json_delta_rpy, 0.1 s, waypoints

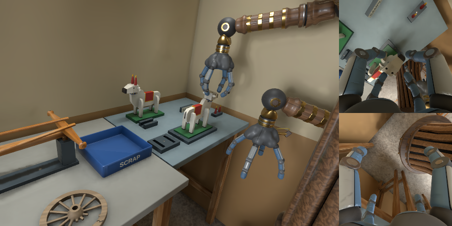R 339 58 787, 0 -1 -100, -79 62 0, 195, tips 0 -110 179, 109 0 179, 0 109 179, -109 0 179. L 574 228 1013, -1 1 -100, 73 -69 -1, 83, tips 0 51 179, 50 0 179, 0 -52 179, -51 0 179. Base. Camera -377 456 1273, 92 -3 -39, 2 -99 11

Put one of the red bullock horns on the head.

{"right": {"position": {"x": 0.0, "y": 0.6, "z": 0.4}, "rotation": {"roll": 0.2, "pitch": -0.2, "yaw": -0.3}, "thumb": {"thumb_x": 0.0, "thumb_y": 0.1, "thumb_z": 0.0}}, "left": {"position": {"x": 8.3, "y": -4.0, "z": 26.5}, "rotation": {"roll": -0.6, "pitch": -0.3, "yaw": -0.1}, "grip": 0.37, "thumb": {"thumb_x": 0.0, "thumb_y": -7.0, "thumb_z": -1.0}, "index": {"index_x": -6.0, "index_y": 0.0, "index_z": 0.0}, "middle": {"middle_x": 0.0, "middle_y": 8.0, "middle_z": -1.0}, "ring": {"ring_x": 6.0, "ring_y": 0.0, "ring_z": 0.0}}, "base": {"forward": -0.3, "left": -0.4, "turn_left": 0.0}}
